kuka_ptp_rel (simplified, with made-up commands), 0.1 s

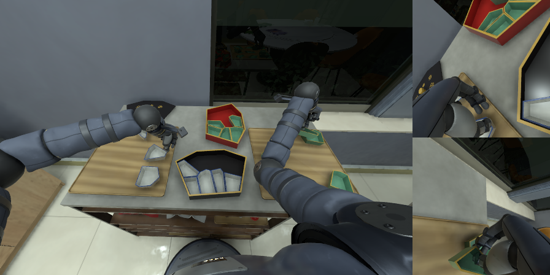R joints 41 8 40 89 -44 -92 -10, 473 -583 884, -37 -13 -92, 57 -82 -11, 0, tips 15 39 124, 23 52 125, 6 52 125, -10 42 56, -22 42 51. L joints 82 25 -92 100 60 -72 44, 529 27 878, -12 21 -97, -82 52 21, 13, tips 15 -33 124, 24 -61 125, 7 -61 125, -10 -40 66, -22 -39 59. Torso joints 661. Base. Head -16 49. Camera 125 -21 1370, 63 -18 -75, -27 -96 0

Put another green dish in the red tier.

R: PTP_REL {A1 -1.14, A2 1.14, A3 -2.59, A4 -0.05, A5 3.68, A6 -0.30, A7 -0.74}
L: PTP_REL {A1 -0.41, A2 1.73, A3 0.80, A4 -2.38, A5 3.73, A6 3.33, A7 -8.02}
L: GRIP(13.1)
